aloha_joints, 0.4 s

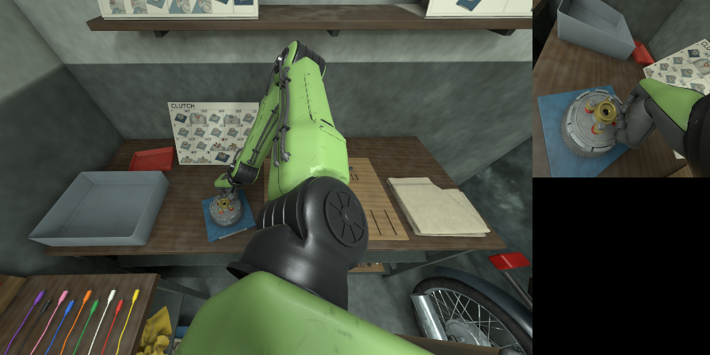R joints -58 111 126 -39 117, 369 -350 92, -7 2 -100, 99 -12 -7, 5, tips 17 32 106, 18 62 108, 6 44 74, -10 40 66. Torso joints 800. Base. Head -66 52. Camera 80 -69 698, 25 -56 -79, -91 -41 0
[-1.015, 1.933, 2.191, -0.679, 2.037, 0.06, 0.017, 0.032, 0.106, 0.018, 0.062, 0.108, 0.006, 0.044, 0.074, -0.010, 0.040, 0.066, 0.800, 0.000, 0.000, 0.000, -1.153, 0.909]

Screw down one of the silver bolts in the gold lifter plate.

[-0.914, 1.724, 2.142, -0.483, 1.600, 0.06, 0.017, 0.032, 0.106, 0.018, 0.061, 0.108, 0.006, 0.044, 0.074, -0.010, 0.040, 0.066, 0.800, 0.000, 0.000, 0.000, -1.152, 0.909]
